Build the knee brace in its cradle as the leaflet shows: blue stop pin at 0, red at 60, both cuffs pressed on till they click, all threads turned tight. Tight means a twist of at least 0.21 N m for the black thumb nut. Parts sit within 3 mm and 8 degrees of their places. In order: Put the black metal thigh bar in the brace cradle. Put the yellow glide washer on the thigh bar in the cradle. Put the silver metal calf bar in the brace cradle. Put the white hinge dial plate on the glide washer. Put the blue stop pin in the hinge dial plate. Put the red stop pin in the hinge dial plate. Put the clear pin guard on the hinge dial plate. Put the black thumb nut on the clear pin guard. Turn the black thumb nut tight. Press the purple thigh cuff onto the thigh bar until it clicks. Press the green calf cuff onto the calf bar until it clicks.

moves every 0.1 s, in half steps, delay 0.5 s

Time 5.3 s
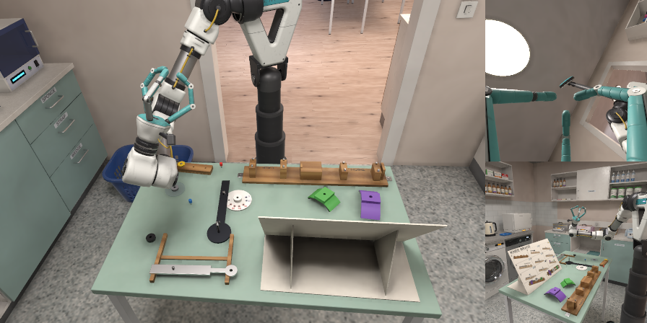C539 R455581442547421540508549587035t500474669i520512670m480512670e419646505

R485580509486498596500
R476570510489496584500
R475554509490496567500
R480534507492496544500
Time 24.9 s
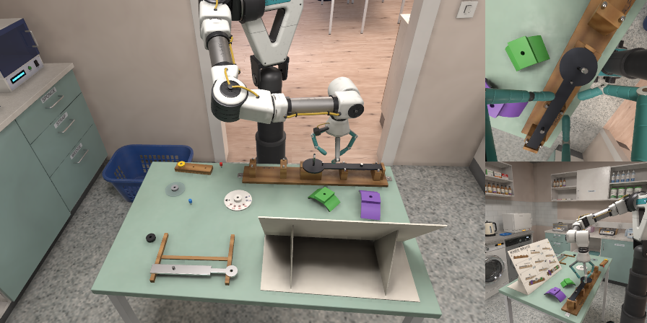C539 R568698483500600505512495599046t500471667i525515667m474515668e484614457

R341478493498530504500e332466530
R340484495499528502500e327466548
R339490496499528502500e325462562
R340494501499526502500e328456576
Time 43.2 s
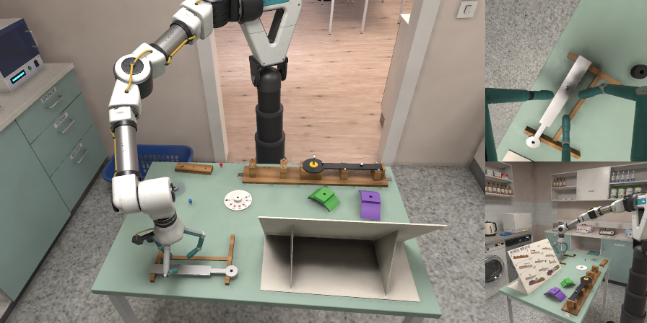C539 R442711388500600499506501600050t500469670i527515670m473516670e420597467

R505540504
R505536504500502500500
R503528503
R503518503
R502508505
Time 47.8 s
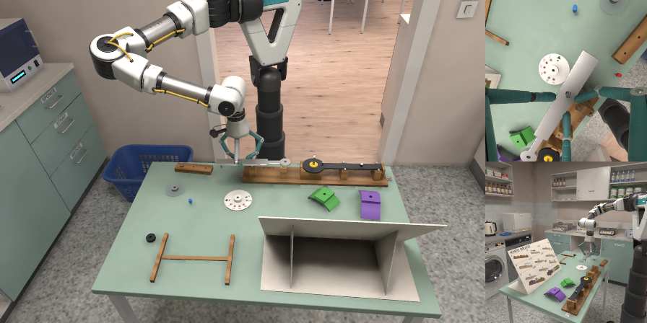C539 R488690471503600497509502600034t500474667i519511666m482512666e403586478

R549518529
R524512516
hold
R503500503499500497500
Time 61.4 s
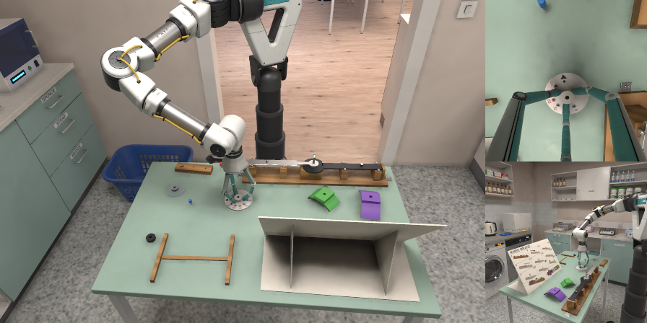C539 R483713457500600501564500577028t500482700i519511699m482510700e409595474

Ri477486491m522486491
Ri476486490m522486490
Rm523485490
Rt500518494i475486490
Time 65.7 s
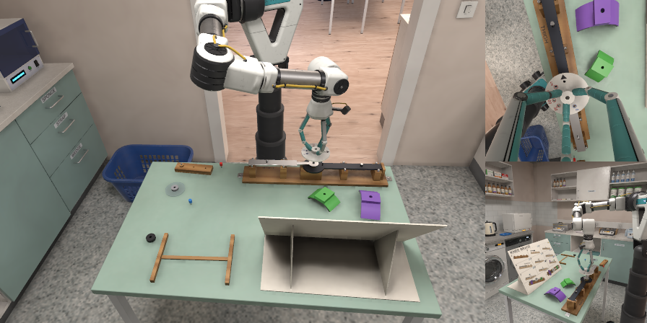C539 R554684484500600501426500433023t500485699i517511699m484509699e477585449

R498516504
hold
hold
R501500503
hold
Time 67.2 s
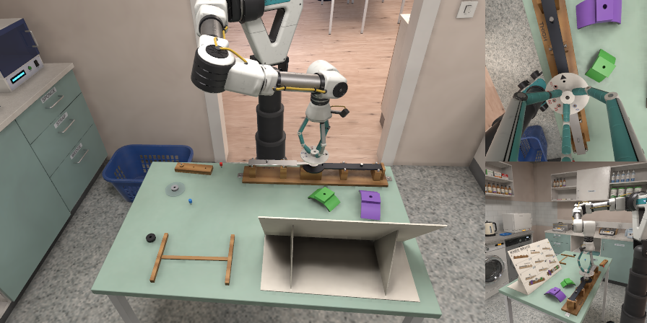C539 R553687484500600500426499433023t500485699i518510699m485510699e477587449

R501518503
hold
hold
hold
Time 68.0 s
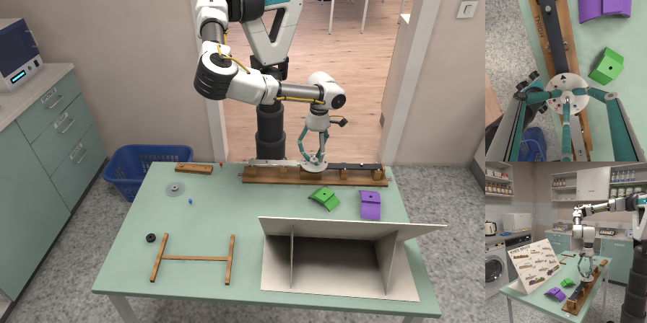C539 R553696484500600500426499433023t500485699i518510699m485510699e478592450

Rt500501500i500500501m500500501
Rt500499500i501500500m499500500
Rt500499500i501501500m499501500
Rt500498500i501501500m498501500
Rt500498500i502501500m498501500
Rt500491500i506503500m494503500
Rt500490500i507504500m493503500
Rt500490500i507504500m493503500
Rt500494501i505503501m495502501
Rt500498501i501500501m498501501
Rt500503499i495497499m504497499
Rt500512497i484491496m516491496
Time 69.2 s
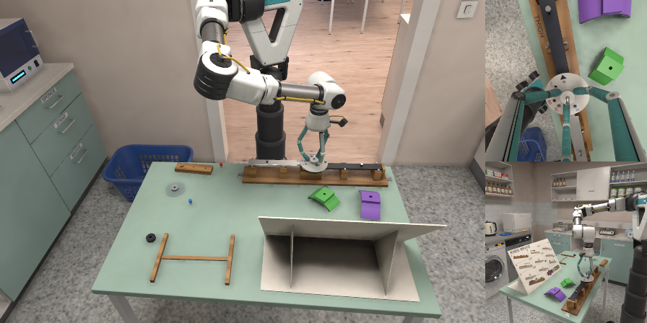C539 R553696484500600500426499433031t500480699i521512699m482511699e478592450

Rt500520494i475486491m525486491
Rt500519495i477487492m522487492
Rt500492503i506504503m492506503
Rt500489504i508505504m490507504
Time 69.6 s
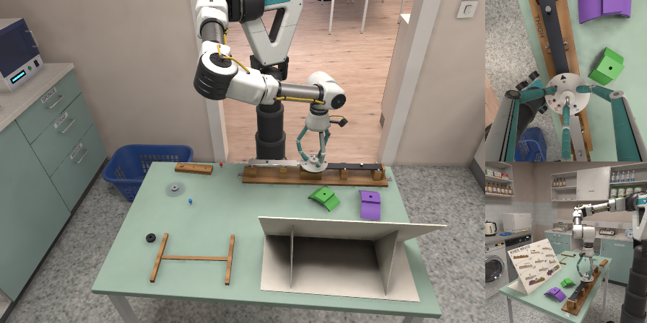C539 R553696484500600500426500433045t500471699i527515699m476514699e478592450

R501496503t500488503i508506503m489508503
R501494503i507505502m491506502
R499482502t500497501
R499458502t500501500
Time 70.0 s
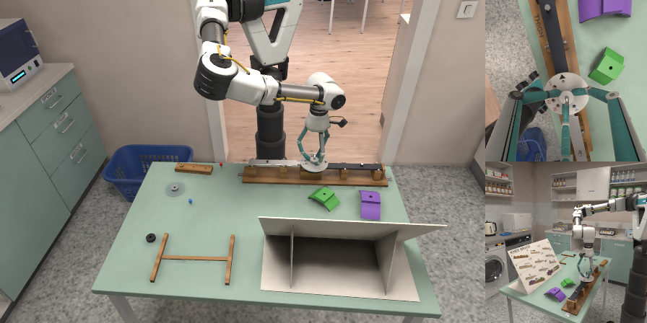C539 R553696484500600500426499433024t500482697i517509697m484508697e478593450

R493436497500502500500t500504499i499499499m502499499e480456492
R479422487498506499500i497498499m504497499
R450426469497512497500t500506500i494496499m507496499
R415436450496520494500t500505500m510494499
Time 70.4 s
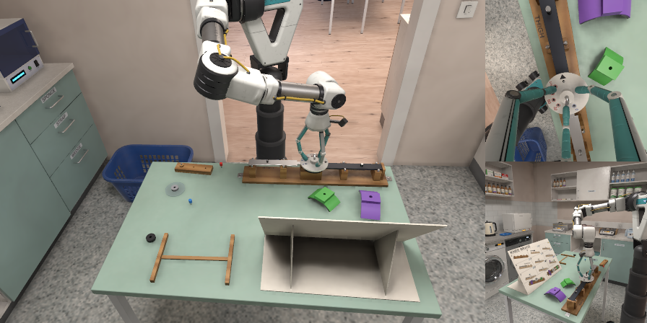C539 R553696484500600500426499433047t500470700i525515700m474515700e478592450

R383452437492526492500t500505500i495497500m505497500
R362466430490532492500t500505500i495497500m505497500
R354476429489536491500t500502500i498499500m501499500
R351486432490538494500t500512497i485491495m516491495e311480559
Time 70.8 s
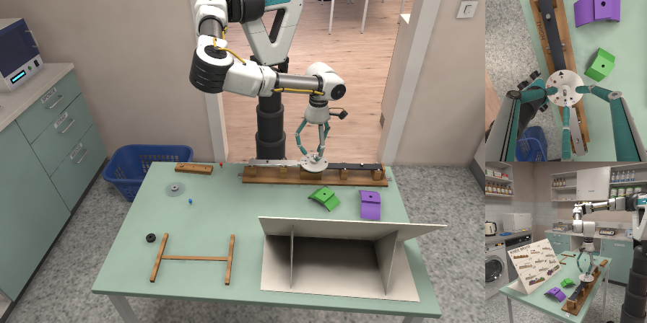C539 R551687483500600499425499434043t500473699i525514700m475514700e476587449

R349492436491540496500t500501500i498499500m501500500e321480571
R347496441494540500500
R346502448496542500500
R344506453497542503500
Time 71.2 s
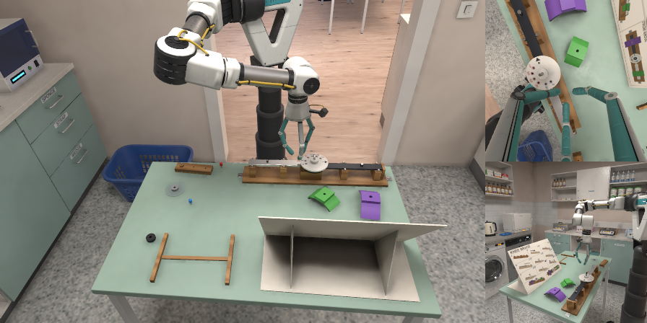C539 R537680474504600496418501443029t500479700i519511700m482510700e454580450

R342510459498542504500m499500500
R340512464500540504500
R339518470503540503500
R339524477507540503500
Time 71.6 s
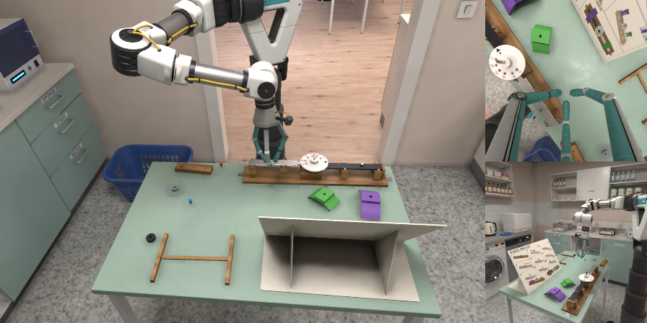C539 R509678462505599489407501464021t500482699i515508699m485509699e425577461

R338534483510540502500
R340544488513538501500
R349560494513536499500
R364578500513534499500
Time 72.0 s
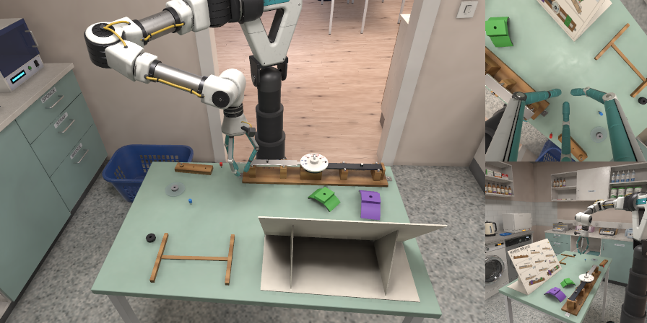C539 R484680455502599488401500486023t500482700i515509700m484509699e403578478

R392588505511528500500
R429590510506520500500
R463572511503512499500
R487544510500506500500
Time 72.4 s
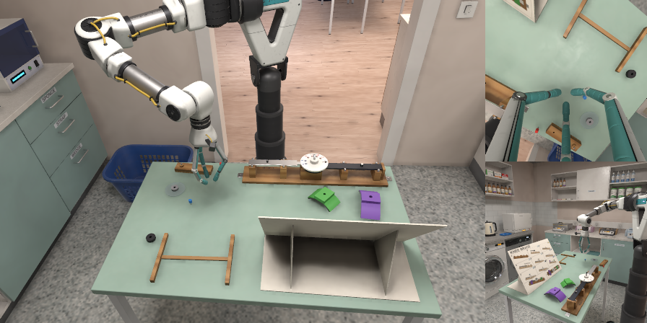C539 R461685452500600493400500505023t500482700i515509700m484509699e389579497

R497520507
hold
hold
hold
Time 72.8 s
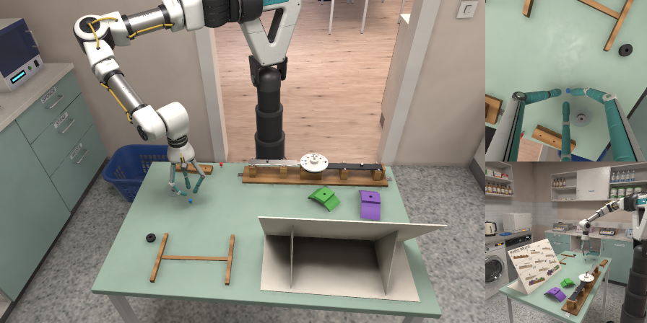C539 R441700453500600500403500522023t500482700i515509700m484509699e385580504

hold
hold
hold
hold
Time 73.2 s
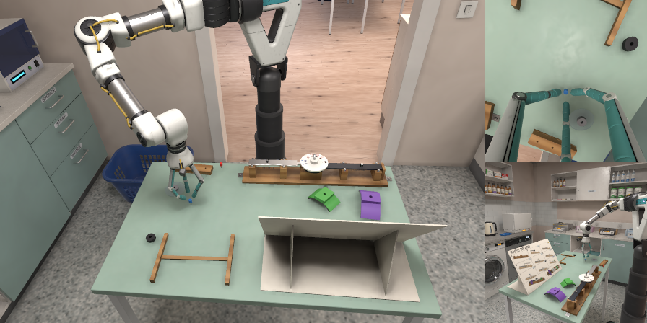C539 R440704454500600500403500524023t500482700i515509700m484509699e385581503

R503510503
R502522505
R501530507
R502530505
R500526504
R501522503
R501516503
hold
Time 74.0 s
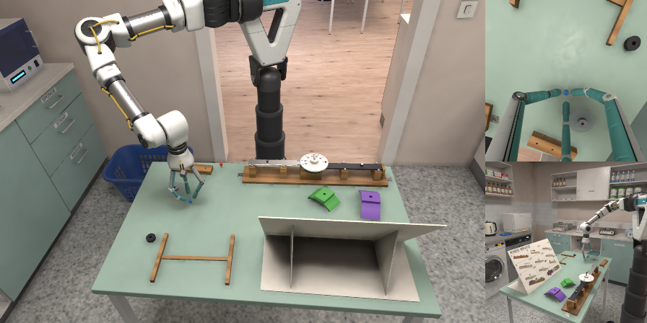C539 R440706454500600500403500524023t500482700i515509700m484509699e386581502

hold
Rt500503500i497498500m502499500
Rt500505500i495497500m504498500
Rt500505500m504498500
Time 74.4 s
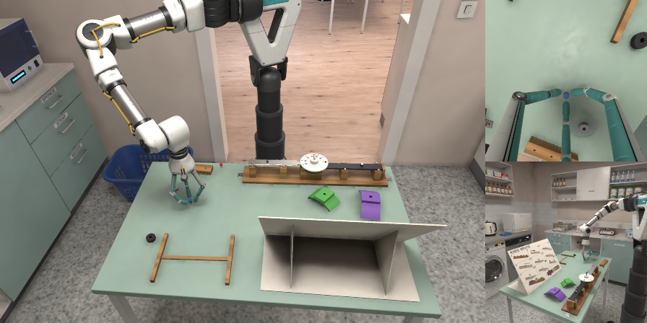C539 R440711455500600500403500524023t500482700i515509700m484509699e387582500

Rt500505500i495497500m504498500
Rt500505500i495497500m504498500
Rt500505500i495497500m504498500
Rt500501499i498499499m501499499
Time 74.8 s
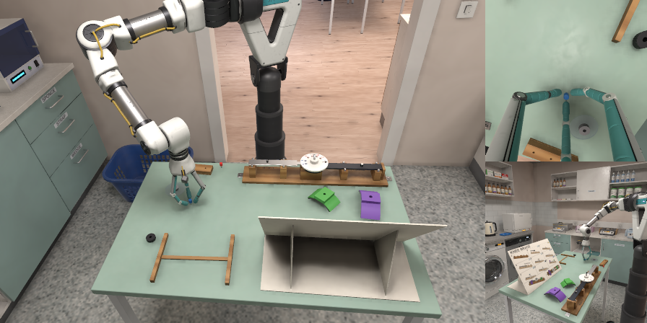C539 R440712455500600500403500524020t500484700i514508700m485509699e388582499

Rt500505498i493496497m507496497
Rt500508496i488493494m511493495
Ri489494495m511494496
hold
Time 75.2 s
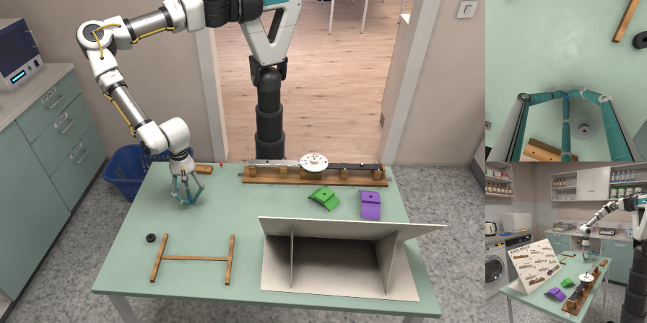C539 R440712454500600500403500524009t500490700i509505700m489506700e388582499

Rt500507498
hold
hold
R518482503500496500500
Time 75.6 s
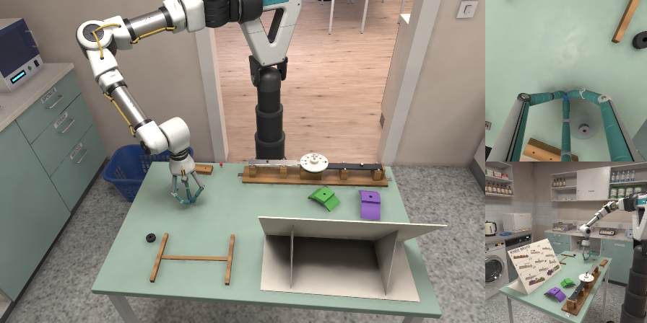C539 R440712454500600500403500524007t500491699i508505699m490506699e388582499

R540468502500490500500e506494485
R580454500500478500500e522492462
R615452500500466500500e539494438
R642452502500454500500
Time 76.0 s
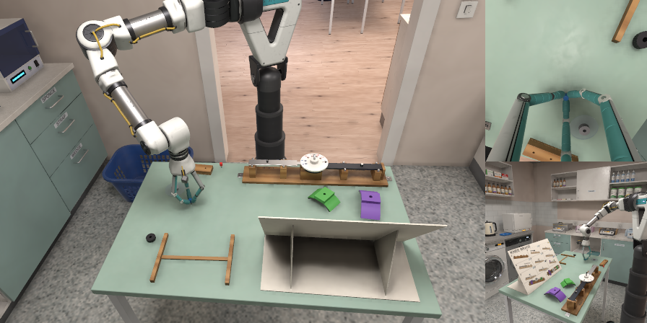C539 R440712454500600500403500524007t500491699i507505699m490506699e388582499

R654454505502446501500
R660456512502442501500
R662458517500438500500
R662462526500436500500
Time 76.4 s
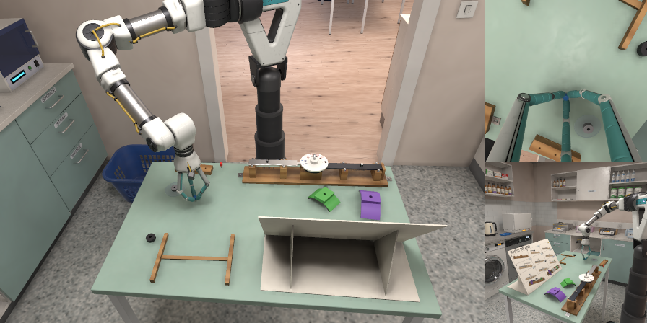C539 R447707454500600500402500517007t500491699i507505699m490506699e389582497

R662464532500436500500e608498406
R659466540500436500500e617492410
R658466548501434498500
R654466557501434498500
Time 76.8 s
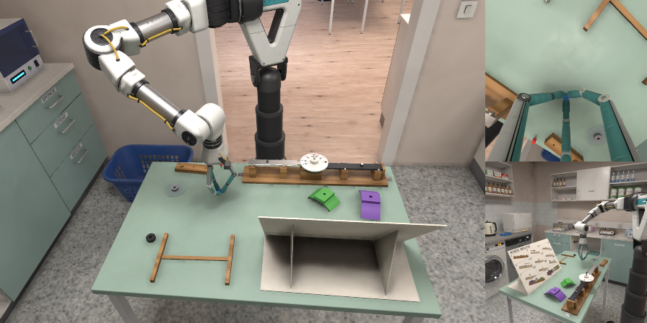C539 R468701454500600500400500493007t500491699i507505699m490506699e399582483

R653468565501434498500
R650470571501436498500e645496443
R646472575500440500500
R645476579500444500500
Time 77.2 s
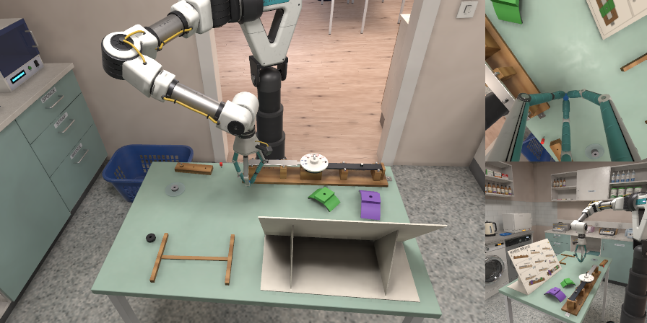C539 R493696458499600500409500459007t500491699i507505699m490506699e416582467

R638484581500448500500
R612502570501458498500
R581518555501470498500
R546520534
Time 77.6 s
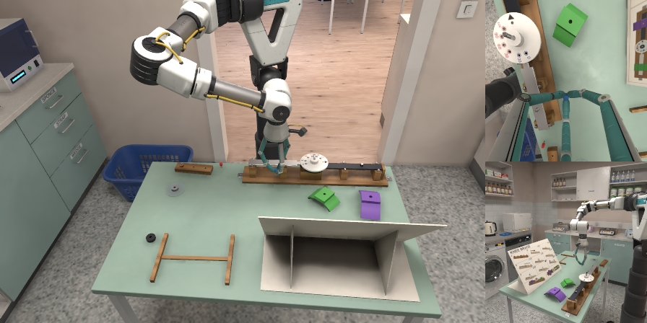C539 R521690468500600500432500426007t500491699i507505699m490506699e439581455

hold
hold
hold
R501500503
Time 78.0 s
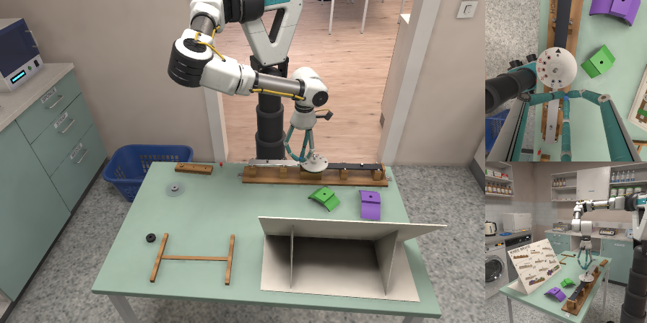C539 R541689479499600501455500411007t500491699i507505699m490506699e464582449

hold
hold
hold
hold
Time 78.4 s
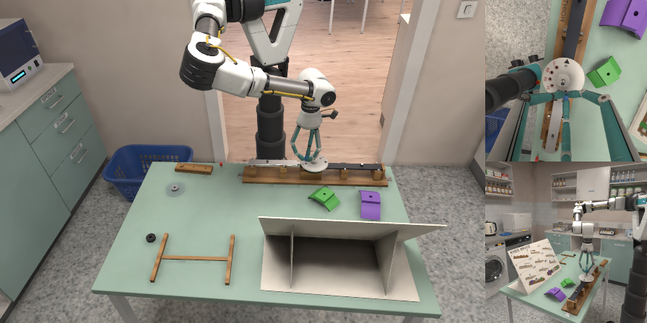C539 R546691482500600501459501409007t500491699i507505699m490506699e471584449

R501504503497500501500
R502508505
R502512505
R503512503
R501508503
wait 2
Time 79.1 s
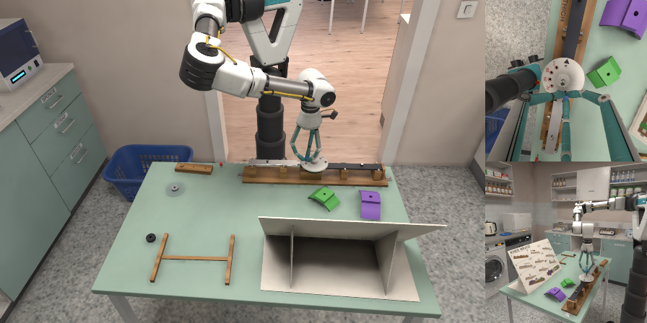C539 R546691482500600501459501409007t500491699i507505699m490506699e471585449

hold
hold
hold
hold
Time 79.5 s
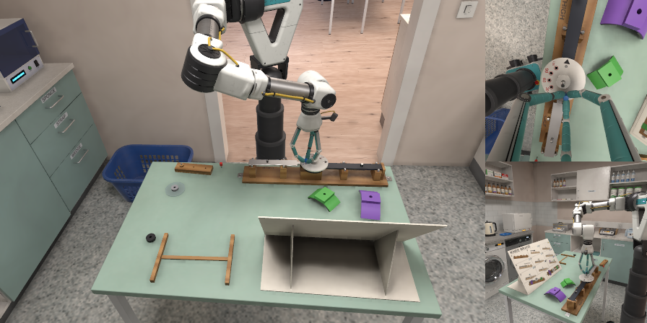C539 R546694482500600500459500409007t500491699i507505699m490506699e472586449

R501506503
R501512503
R501512503
R501508503
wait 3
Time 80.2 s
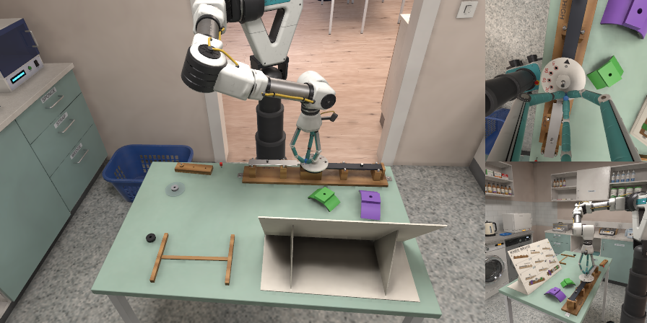C539 R546694482500600500459500409007t500491699i507505699m490506699e472586449

hold
Rm511493495
hold
hold
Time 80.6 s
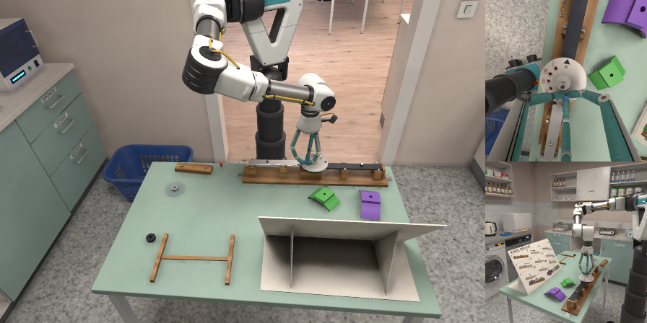C539 R546696482500600500459500409007t500491699i507505699m490506699e472587449

Rt500503499i495497498m505497498
Rt500501500i500501500m500500501
Rt500499500i501501500m499501500
Rt500498500i501501500m499501500
Rt500498500i502501500m498501500
Rt500497500i502501500m498501500
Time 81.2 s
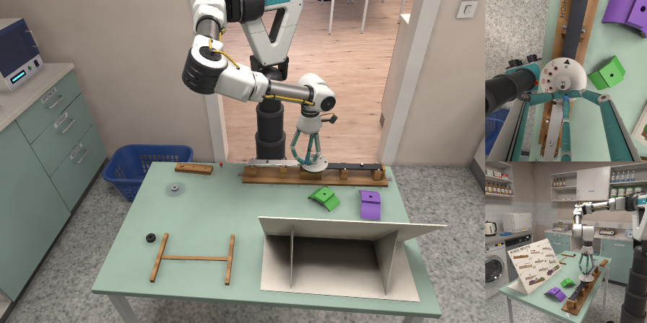C539 R546696482500600500459500409007t500490699i508504699m490506699e472587449

Rt500495500i505503500m497502500
Rm498501500
hold
hold
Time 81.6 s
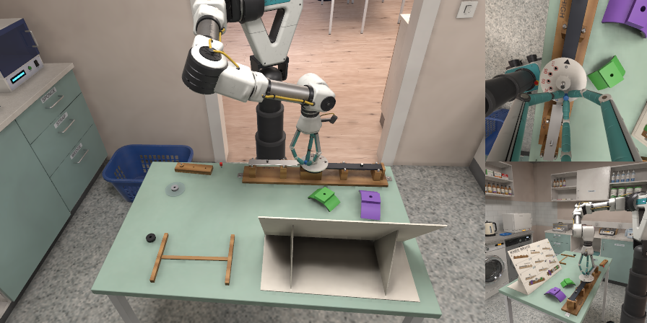C539 R546696482500600500459500409011t500489699i509506700m488507699e472587449

Ri501500500
hold
hold
R501494503
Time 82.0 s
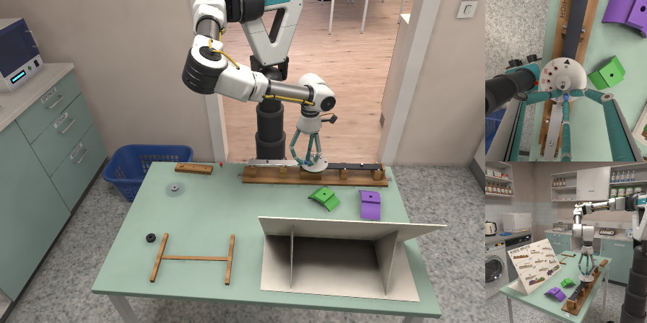C539 R546696482500600500459500409019t500484699i513508700m486508699e472587449

R501486503
R501466503
R496450505t500498500i501500500m499501500
R475444509498502499500
R445452518500504500500e444464501
R407470527500508500500e413472505
R378488534500512500500e387482512
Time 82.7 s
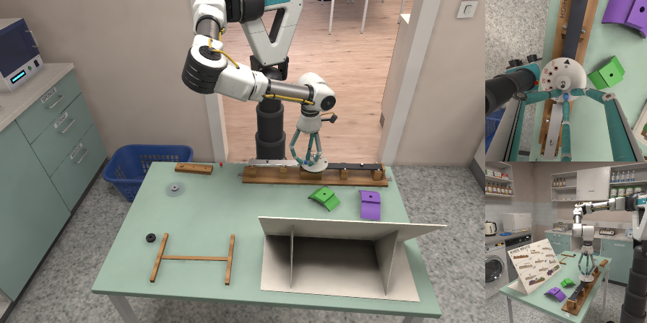C539 R546695482500600500459500409021t500483699i515509700m485508699e472587449

R358502539500516500500e368494521
R351508542499518502500e356502529
R349514542499520502500e351502540
R351518542501522503500e346504553
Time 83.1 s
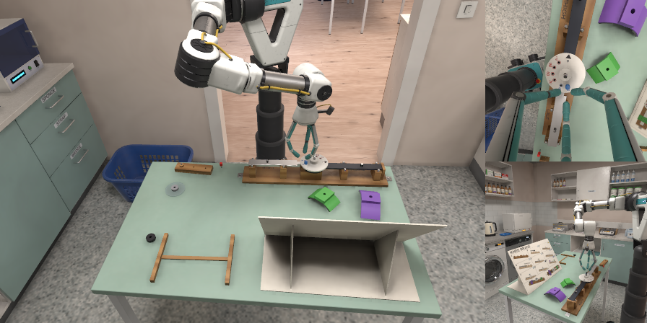C539 R541687483500600499458499409024t500481699i516509700m485509699e468582449

R351522542502524501500e338504572
R352524543502522501500e330510592
R352528543500522500500e316518621
R354532544499520502500e312524647
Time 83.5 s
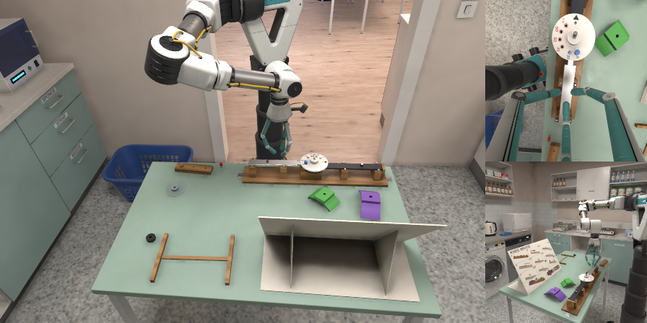C539 R522687488500600499452499413024t500481699i516509700m485509700e449580451

R357538543499518502500e324520670
R367544540499516502500e349508672
R394550532499512502500e393502638
R426550522499508502500
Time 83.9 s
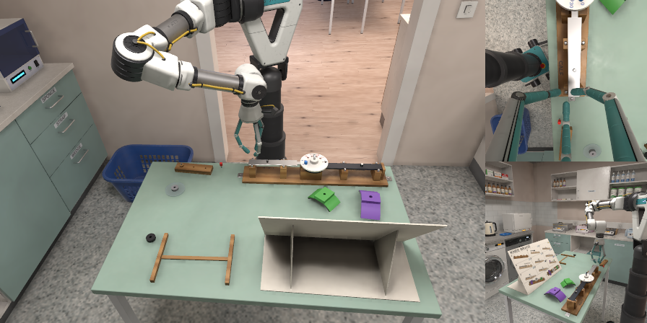C539 R498691494501600500441500419024t500481699i516509700m485509700e424581461

R461538512
R482520506
hold
hold
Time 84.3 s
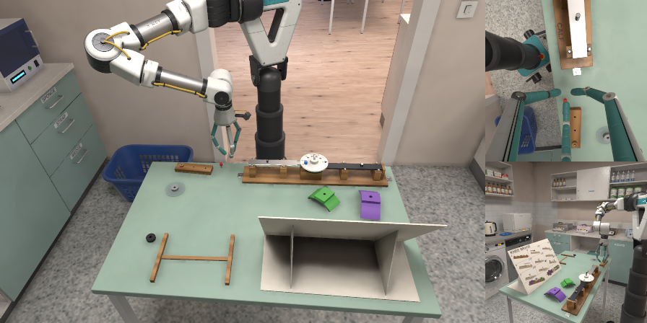C539 R473698501501600500432500426024t500481699i516509700m485509700e397585485

R501500503
hold
hold
hold
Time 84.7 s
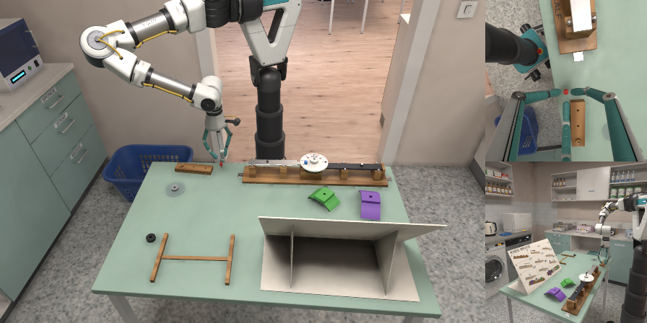C539 R465704503500600500431500428024t500481699i516509700m485509700e390585495

hold
R501512503
R502524501
R501532503502500501500
R503532503
R503528503
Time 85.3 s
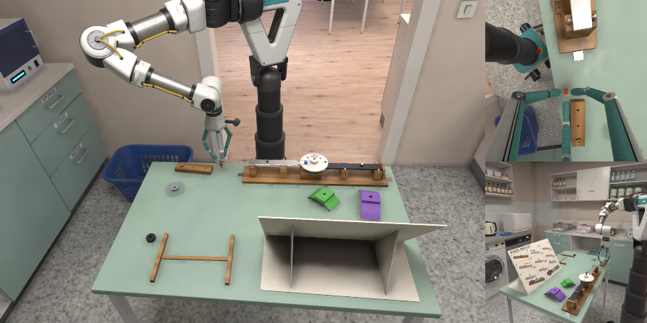C539 R465704503500600500431500428024t500481699i516509700m485509700e390585495

R503524503
R501516503
hold
hold
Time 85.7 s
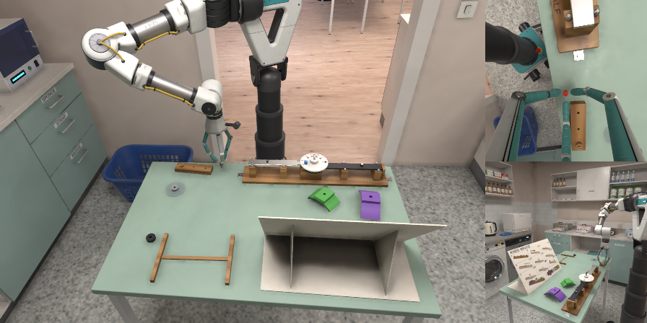C539 R465707503500600500431500428024t500481699i516509700m485509700e391586494

Rt500502500i497499500m502498500
Rt500504500i495498500m504497500
Rt500504500i495498500m504497500
Rt500504500i495497500m504498500
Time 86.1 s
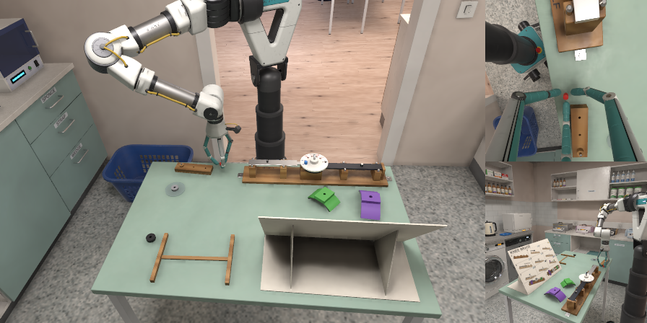C539 R465711503500600500431500428024t500481699i516509700m485509700e393588491

Rt500504500i495497500m504498500
Rt500504500i495497500m504498500
Rt500504500i495497500m505497500
Rt500503499i495497498m505497498
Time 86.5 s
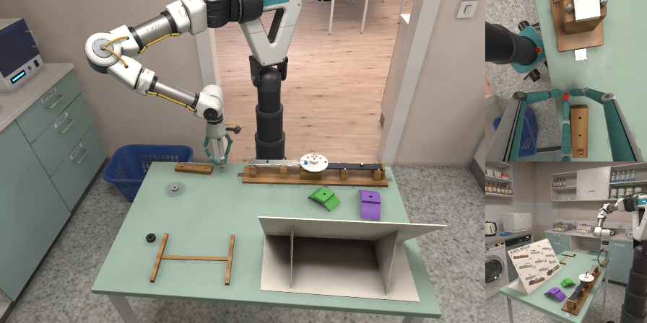C539 R465712503500600500431500428019t500483699i513508700m486508700e393588491

Rt500506497i490494495m510494495
Rt500508496i489493494m511494494
Rt500508497i490494495m510495496
hold
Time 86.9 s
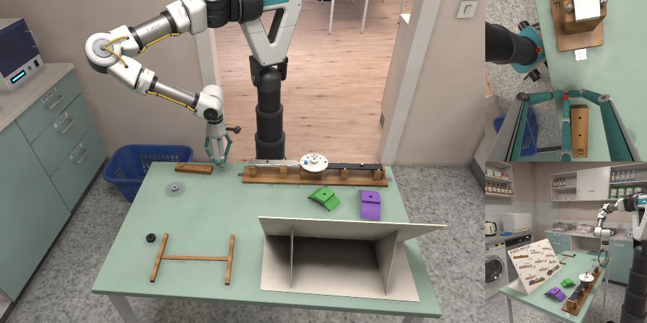C539 R465712503500600500431500428009t500488699i508505700m490506700e393588491

Rt500507498m509494496
hold
hold
R508476497500498500500
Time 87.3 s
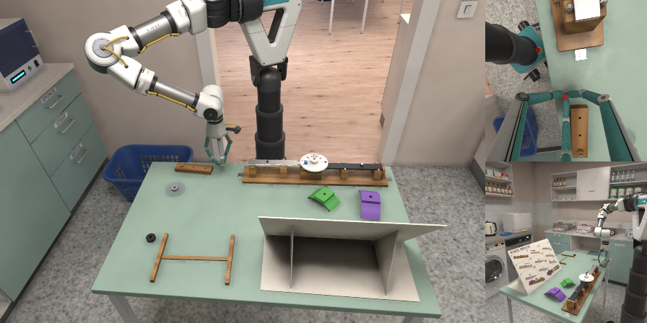C539 R465712503500600500431500428007t500488699i507504699m492505699e393588491

R515450489500494500500
R532422470498486499500
R547404454500478500500
R571398447500470500500
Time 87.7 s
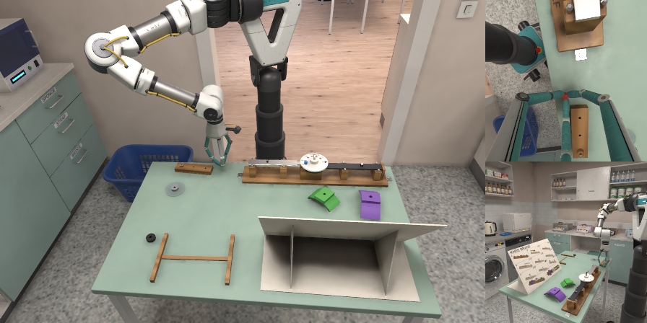C539 R465712503500600500431500428007t500488699i507504699m491505699e393588491

R591402447500466500500
R617422462500464500500e587488395
R637444477500464500500e627496371
R653464492499466502500e659508360
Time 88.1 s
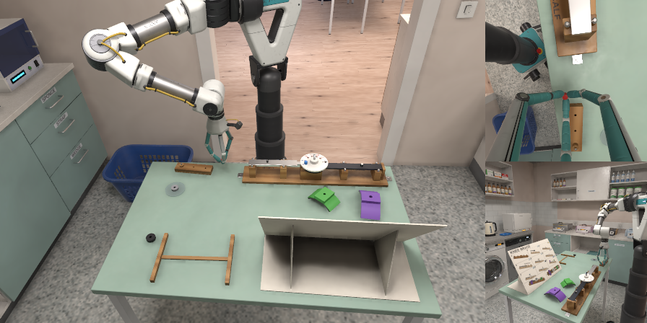C539 R468704500500600500434500425007t500488699i507504699m491505699e392586492

R662478500500468500500e672518376
R664484507500470500500e679522396
R665488510500470500500e680516414
R665488510501470498500
